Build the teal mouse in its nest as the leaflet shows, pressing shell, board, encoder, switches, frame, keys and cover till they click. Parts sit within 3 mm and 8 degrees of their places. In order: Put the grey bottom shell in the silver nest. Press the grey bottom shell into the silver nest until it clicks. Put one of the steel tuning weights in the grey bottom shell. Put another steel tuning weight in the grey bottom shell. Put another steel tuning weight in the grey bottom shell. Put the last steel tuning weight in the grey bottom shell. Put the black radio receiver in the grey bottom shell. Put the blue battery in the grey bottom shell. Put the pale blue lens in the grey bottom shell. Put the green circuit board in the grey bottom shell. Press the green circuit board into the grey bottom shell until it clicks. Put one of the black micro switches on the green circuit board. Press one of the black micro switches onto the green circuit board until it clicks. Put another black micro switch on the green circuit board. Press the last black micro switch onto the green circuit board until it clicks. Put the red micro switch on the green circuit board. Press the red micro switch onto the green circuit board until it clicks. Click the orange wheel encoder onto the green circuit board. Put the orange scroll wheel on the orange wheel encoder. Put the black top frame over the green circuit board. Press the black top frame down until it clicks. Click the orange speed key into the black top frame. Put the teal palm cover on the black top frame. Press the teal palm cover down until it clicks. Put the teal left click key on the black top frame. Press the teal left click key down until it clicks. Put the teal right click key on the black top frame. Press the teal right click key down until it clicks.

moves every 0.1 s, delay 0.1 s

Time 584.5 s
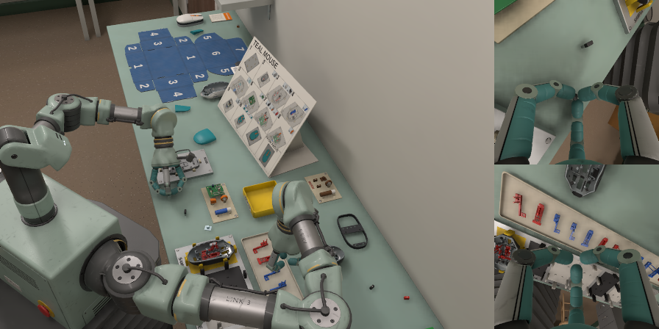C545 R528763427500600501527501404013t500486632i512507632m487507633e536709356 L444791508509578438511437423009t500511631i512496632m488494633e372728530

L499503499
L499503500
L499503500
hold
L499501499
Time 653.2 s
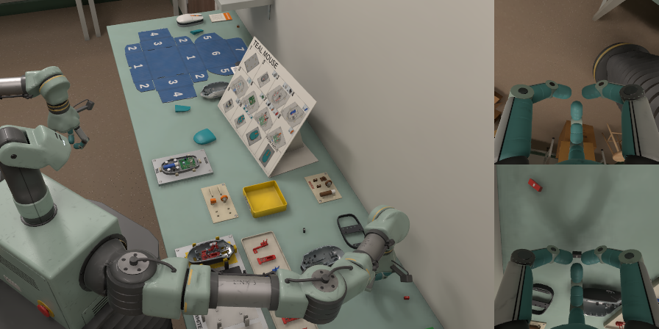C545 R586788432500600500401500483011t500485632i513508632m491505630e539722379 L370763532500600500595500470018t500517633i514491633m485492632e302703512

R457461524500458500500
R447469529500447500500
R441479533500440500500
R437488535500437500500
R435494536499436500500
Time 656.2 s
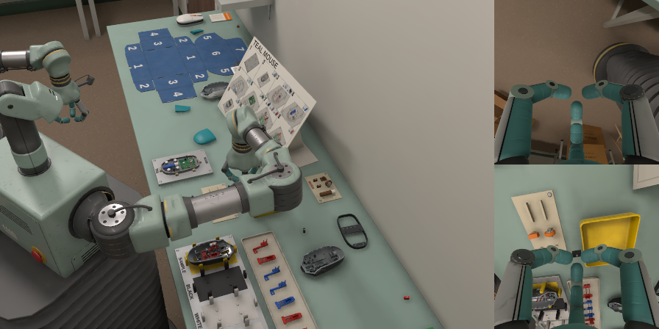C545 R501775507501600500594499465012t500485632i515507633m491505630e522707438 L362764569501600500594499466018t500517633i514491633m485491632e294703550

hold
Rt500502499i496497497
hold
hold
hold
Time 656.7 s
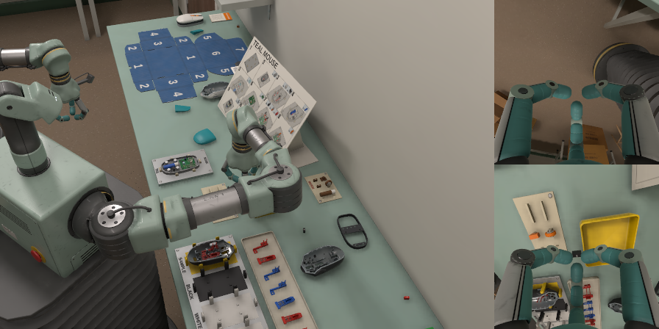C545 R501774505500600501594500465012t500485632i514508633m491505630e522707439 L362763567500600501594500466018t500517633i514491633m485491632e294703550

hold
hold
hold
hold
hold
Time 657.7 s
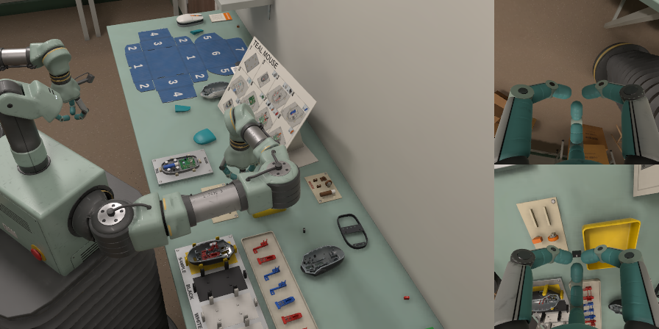C545 R499774508500600500594500465012t500485632i514508633m491505630e521707441 L362763568500600500594500466018t500517633i514491633m485491632e293704550

R456499536500493500500
R446499544500492500500
R440499549500492500500
R439501550500492500500
R443507546501492500500
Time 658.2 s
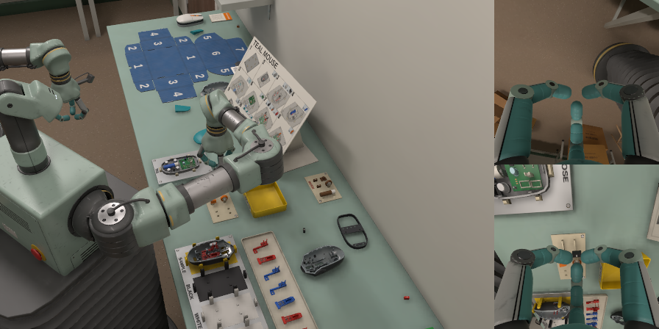C545 R480775525500600499597499475012t500485632i514508633m491505630e513707459 L362763568500600500594500466018t500517633i514491633m485491632e293704551

R450514540501493501500
R462522530501494501500
R474526520
R485523511
R493517504
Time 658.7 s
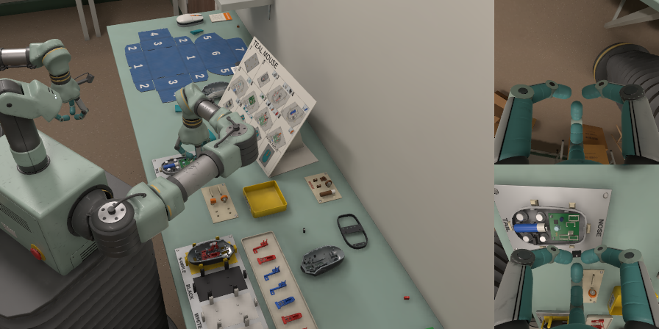C545 R463782539500600499599500483012t500485632i514508633m491505630e498711478 L362763568500600500594500466018t500517633i514491633m485491632e294703551

R498509501
hold
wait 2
R500499498
hold
R500500498
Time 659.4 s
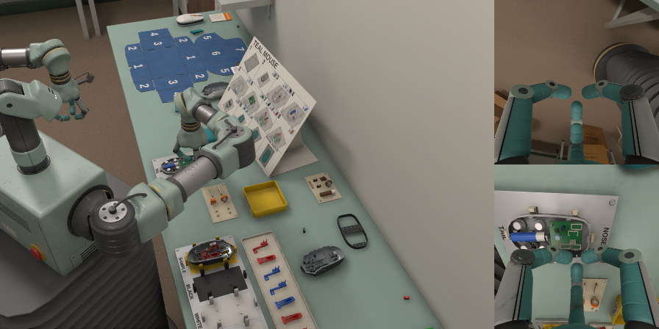C545 R462786540500600500599500483012t500485632i514508633m491505630e497715480 L362763568500600500594500466018t500517633i514491633m485491632e294703551

R500502499499501499500
R499504499499502499500
R499506499499503498500
R499506498499503499500
R499506498
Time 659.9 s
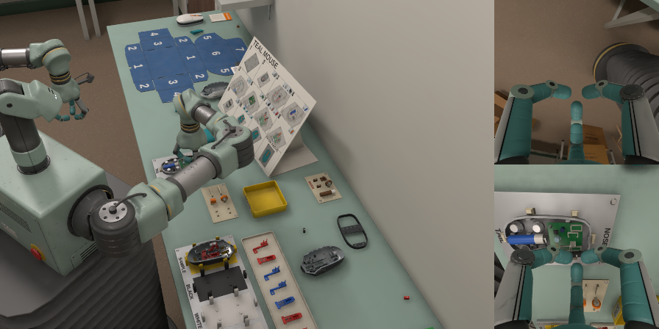C545 R461788540501600499598498481012t500485632i514508633m491505630e495716481 L362763568500600500594500466018t500517633i514491633m485491632e294703551

R500505498
R500504498
R500503498
R500502498
R501501498
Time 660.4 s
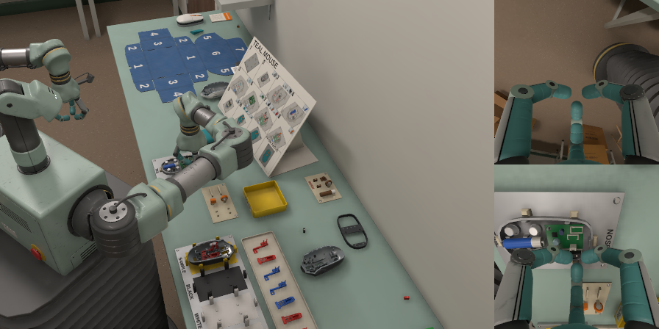C545 R461790540501600498598498480012t500485632i514508632m491505630e495717481 L362763568500600500594500466018t500517633i514491633m485491632e294703551

R501500498
R501500498
hold
hold
hold
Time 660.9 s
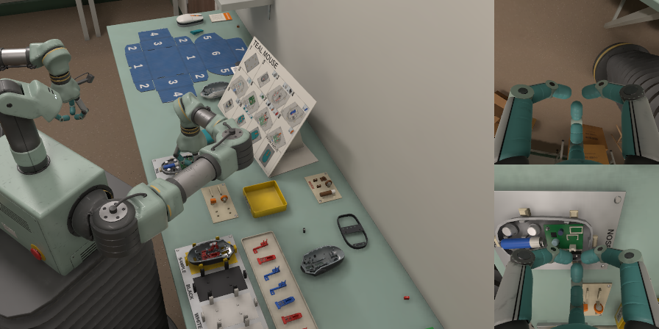C545 R462790540501600498598498480012t500485632i514508632m491505630e495717480 L362763568500600500594500466018t500517633i514491633m485491632e294703551

hold
hold
R501500498
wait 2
R500499498
hold
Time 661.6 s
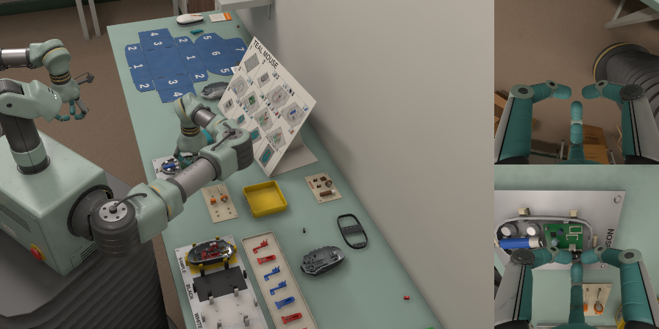C545 R462791540501600498598498480012t500485632i514508632m491505630e496717480 L362763568500600500594500466018t500517633i514491633m485491632e294703551

hold
Rt500502499i499498499
Rt500501500i500499500
R500497500501500500500t500499500i501501500m499501500
R499492503
R498489505502500501500
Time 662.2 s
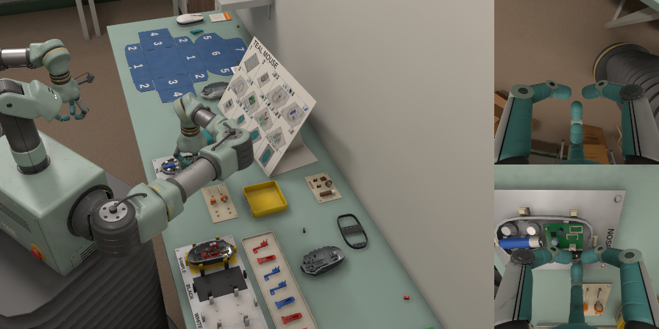C545 R462791540501600498598498480012t500485633i514508632m491506630e496717480 L362763568500600500594500466018t500517633i514491633m485491632e294703551

R498490505m497501501
Rm496502502
hold
hold
hold
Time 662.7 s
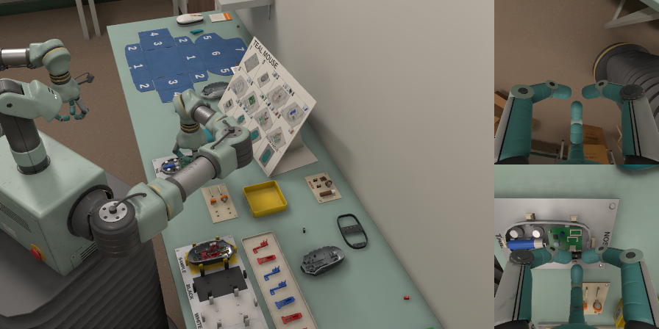C545 R461788542500600500598500480016t500484632i515508632m487508632e495716481 L362763568500600500594500466018t500517633i514491633m485491632e294703551

R500499498t500505500i496498500m503498500
hold
Rt500505500i496498500m504498500
Rt500504500i496498500m504498500
Rt500504500i496498500m504498500
Rt500504500i496497500m504498500
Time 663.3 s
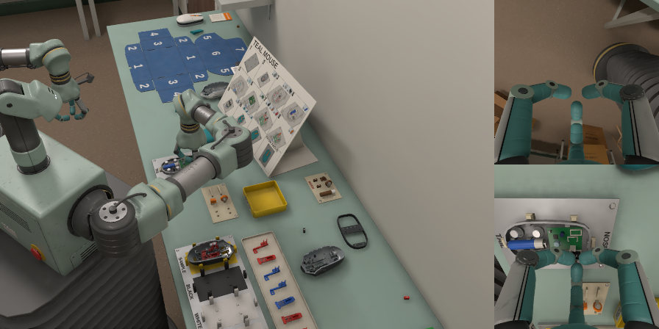C545 R461788541500600500598500480005t500490632i510506632m491505632e495716481 L362763568500600500594500466018t500517633i514491633m485491632e294703551

Rt500505500i496497500m504497500
Ri496497500m504497500
R500499499t500502498i497498498m502498498
R499500499501501501500t500504498i496497497m504497497
R499501499t500504497i495497496
R499502499
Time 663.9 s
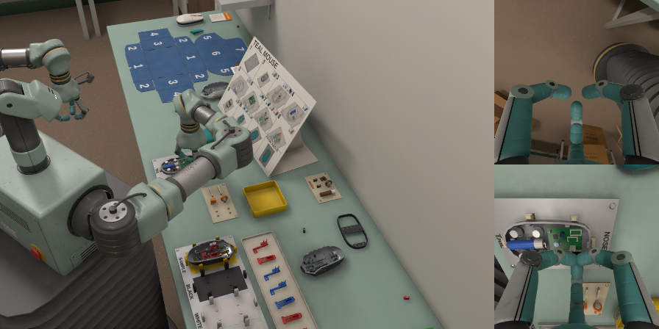C545 R461788542500600500598500480000t500493633i507504634m493504633e495716481 L362763568500600500594500466018t500517633i514491633m485491632e294703551

R500503499m504497497
R500503499
R500503499
R500504499t500511492i486492488m513492489
R500505499t500519484i476486475m523486476
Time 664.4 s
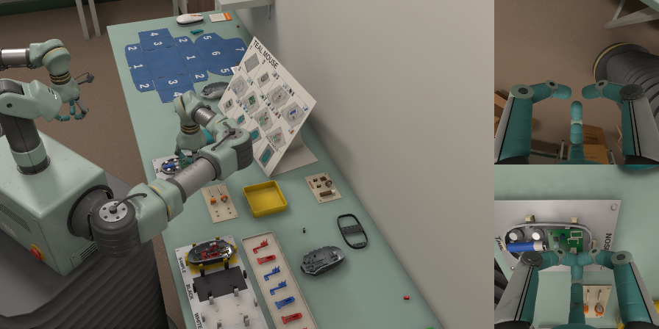C545 R461789542499600501598501479000t500493633i507504634m494504633e495717481 L362763568500600500594500466018t500517633i514491633m485491632e294703551

R501506499t500525476i471483462m529483463
R501507499e498508501
R501508499e497510502
R501509498t500523477i471482463
hold
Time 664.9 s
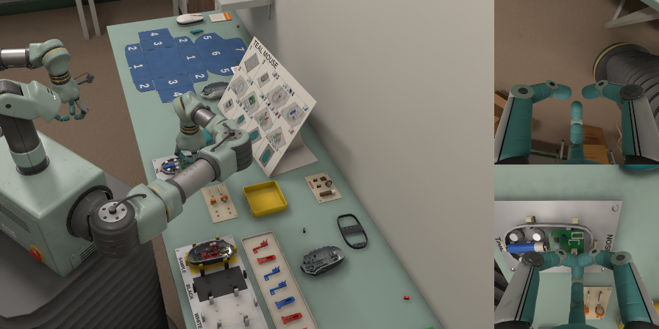C545 R460790542499600502598501479000t500495632i506505632m495504632e495718481 L362763568500600500594500466018t500517633i514491633m485491632e294704551

R501508498
R501506498
R501503498
R501500498
R501498498
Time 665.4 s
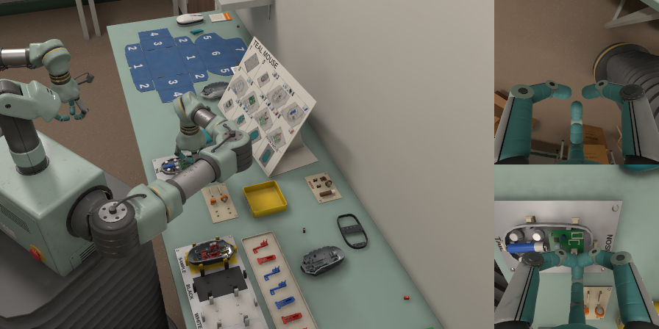C545 R460790542499600502598501479000t500495632i506505632m495504632e495719480 L362763568500600500594500466018t500517633i514491633m485491632e294703551

hold
hold
Rt500521480i473484468m526484468
Rt500519482i475485472m524485472
R500498499t500516486i479487478m521487478
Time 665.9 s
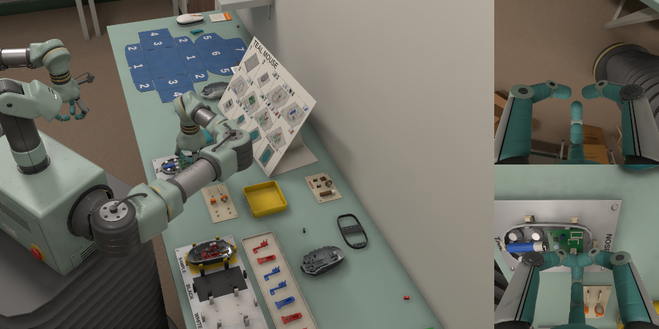C545 R461790542500600501598501479000t500495632i506504632m495504632e495718480 L362763568500600500594500466018t500517633i514491633m485491632e294703551

Rt500514489i481489482m518488482
Rt500516486i479487478m521487478
Rt500519483i475485473m524485473
R500501499t500522480i473484468m526484468
R500503499t500523477i471483463m528483464
R500505498t500522478i472484465m527484465
R500506498t500523477i471483463m528483464
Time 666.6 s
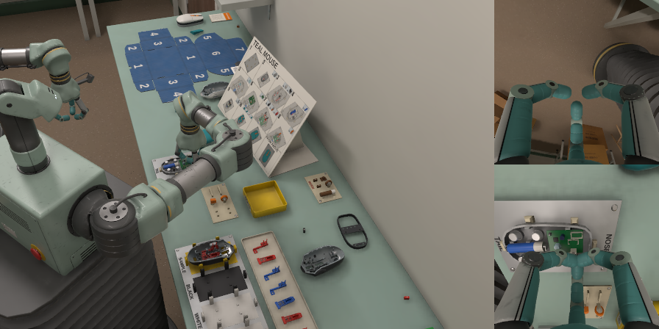C545 R461790542500600501598501479000t500495632i506504632m495504632e495718481 L362763568500600500594500466018t500517633i514491633m485491632e294703551

R501507498
R501509499
R501510499
hold
R501510499
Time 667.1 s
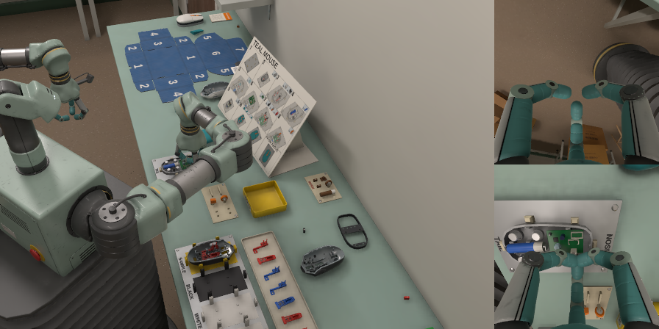C545 R461790542499600502598501479000t500496632i506504632m495504632e495719480 L362763568500600500594500466018t500517633i514491633m485491632e294703551

hold
R501510499
hold
hold
hold
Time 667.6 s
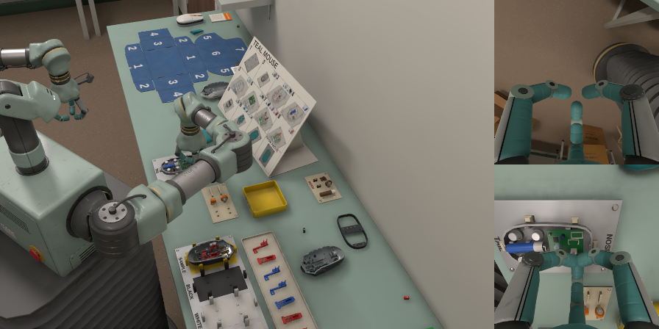C545 R461790542499600502598501479000t500496632i506504632m495504632e495719480 L362763568500600500594500466018t500517633i514491633m485491632e294703551

hold
R500507499
R500504499
R500500499
R500498499
R500497499
hold
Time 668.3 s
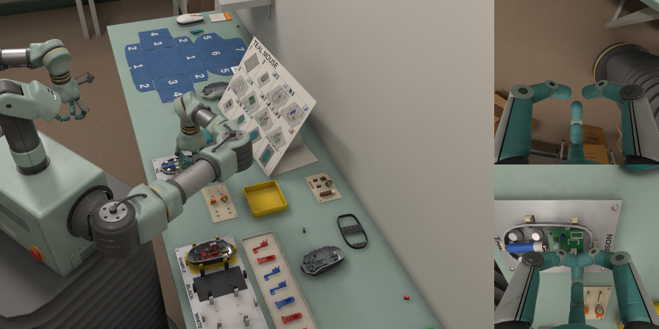C545 R461790542499600501598501479000t500495632i506504632m495504632e495718480 L362763568500600500594500466018t500517633i514491633m485491632e294703551

hold
hold
hold
R500495498t500520480i474485468m525485468
R501491498t500507490i486492484m513492484
R501483498t500490499i504503497m495503497
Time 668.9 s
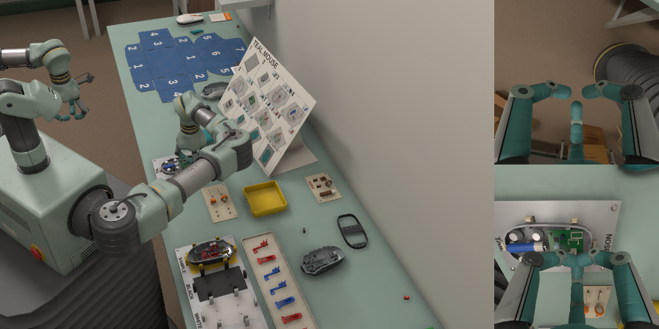C545 R461789542500600501598501479000t500495632i506504632m495504632e495717481 L362763568500600500594500466018t500517633i514491633m485491632e294703551

R502478497500501500500t500484502i512508501m488508501
R507479493500505500500t500486503m488508503
R514483487500510500500t500492502i508505503
R527490478500517500500t500498500m497501501
R538495469500525500500
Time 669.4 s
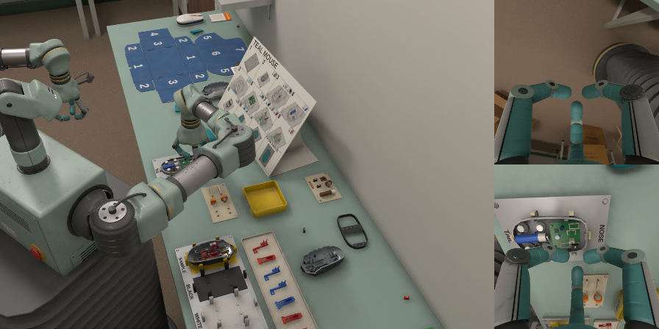C545 R462782540500600501597500475023t500480633i516510632m484511632e497713479 L362763568500600500594500466018t500517633i514491633m485491632e294703551

R549498460500532500500t500501500i500499500
R556499453500537500500e539509449
R561499450499540501500t500501500
R562500449499541501500t500501500i499499500m501499500
R563500449499542500500t500501500
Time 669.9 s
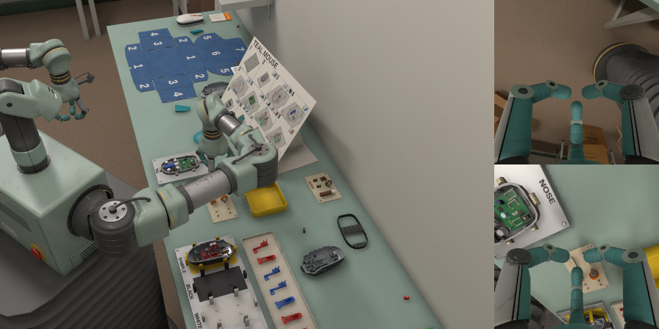C545 R484781523500600501573501432023t500480633i517510633m483510632e515715456 L362763568500600500594500466018t500517633i514491633m485491632e293703551

R562500448500542500500
R563499448500541500500
R563499448500541500500
R563499449500541500500
R563500449499542500500
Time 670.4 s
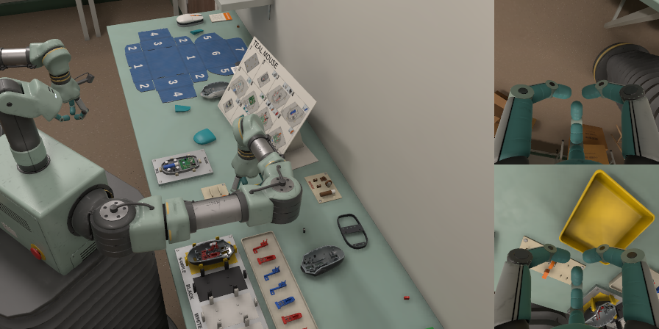C545 R510782502499600501522501403021t500481633i516509633m484510632e524717430 L362763568500600500594500466018t500517633i514491633m485491632e293703550

R562500449499541500500
R560499451499539500500
R552499456500535500500
R543499464500529500500
R531501474500521499500
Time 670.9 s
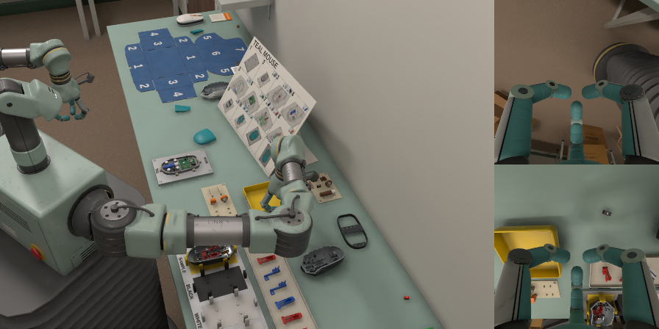C545 R532782484499600500472500404021t500481633i516509633m484510632e526717413 L362763568500600500594500466018t500517633i514491633m485491632e293703551

R520502483500513499500
R510505491500507499500
R504506496
R500505499
hold
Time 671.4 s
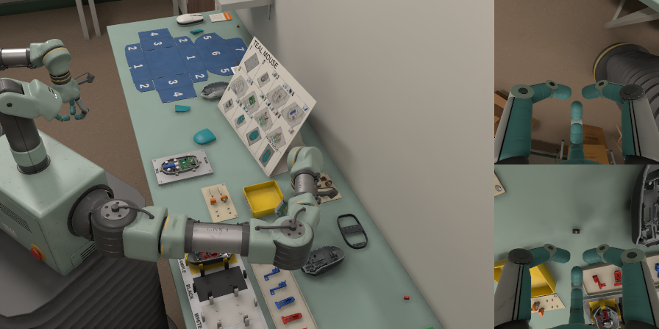C545 R541784477500600501453501412021t500481633i516509633m484510632e525718407 L362763568500600500594500466018t500517633i514491633m485491632e294703551

hold
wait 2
R500499499
R501500499
R503501500500501500500
R506504500499502500500
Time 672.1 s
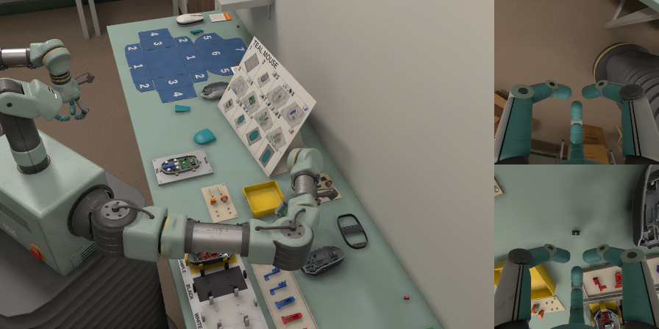C545 R541785477500600501453501412021t500481633i516509633m484510632e525718408 L362763568500600500594500466018t500517633i514491633m485491632e294703551

R509508501499503500500
R509513501
R507517501
R504519500
R501518499
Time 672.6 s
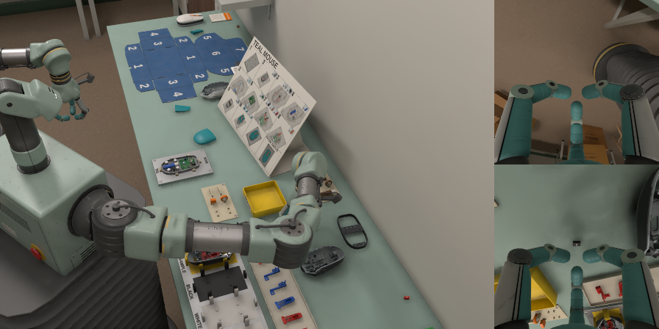C545 R544790477500600500450499413021t500481633i516509633m484510632e525720410 L362763568500600500594500466018t500517633i514491633m485491632e294703551

R500515499
R499511499
hold
hold
R500500499
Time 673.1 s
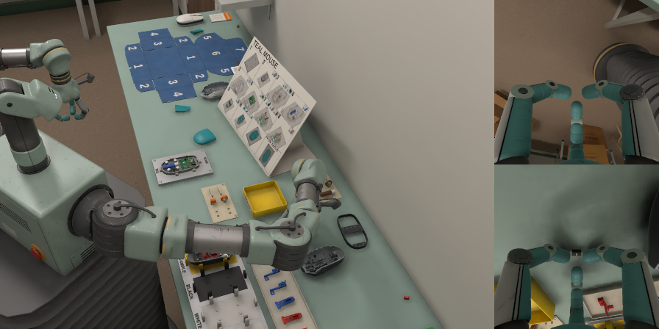C545 R545795477500600500450500413021t500481633i516509633m484510632e525723411 L362763568500600500594500466018t500517633i514491633m485491632e294703551

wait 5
R498498500
hold
hold
hold
Rt500504500i496498500m503498500
Rt500505500m504497500
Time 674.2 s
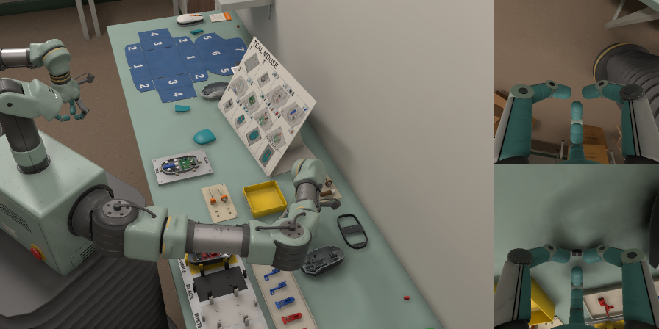C545 R544795477500600500450500413021t500481633i516509633m484509632e525723411 L362763568500600500594500466018t500517633i514491633m485491632e294703551

Ri496497500
Rt500500499i499499500m500499500
Rt500501498i497497497m502499498
Rt500502498i496497497
Rt500503499m503499498
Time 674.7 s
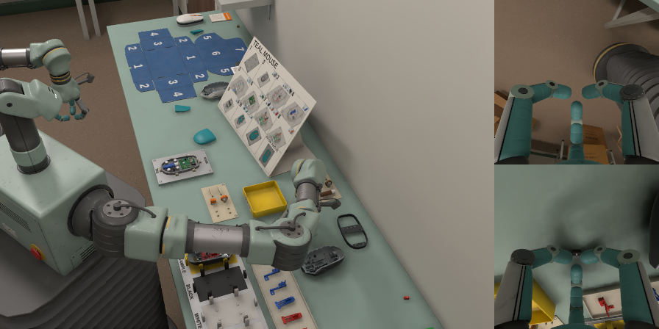C545 R544795478500600500450500413013t500484632i512508633m488507631e525723411 L362763568500600500594500466018t500517633i514491633m485491632e294703551

R499495499
R499490500500501500500m501499500
R497481501i498496498
R494473504500502500500
R486468510500505500500
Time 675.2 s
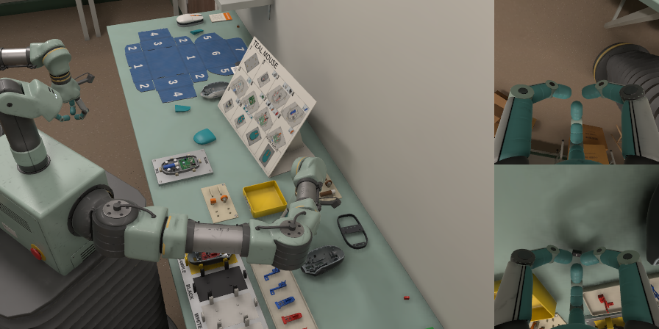C545 R544792478500600500450500414011t500485633i511508632m490506630e525721411 L362763568500600500594500466018t500517633i514491633m485491632e294703551

R476468519500509500500
R463475530500514500500
R452483540500519500500
R444491546500522500500
R439496550500524500500t500503498i499495498
